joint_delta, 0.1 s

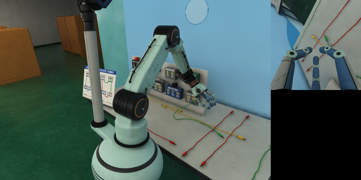R joints -9 40 100 121 -58 136, 523 -101 176, 7 -72 -69, -7 69 -72, 24, tips 0 -20 147, 17 10 147, -18 10 147. Torso joints 318. Base. Camera -413 -542 738, 57 71 -41, 76 -65 -7

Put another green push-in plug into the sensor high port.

R513517475524490503499t500500500i500500500m500501500 B500500500
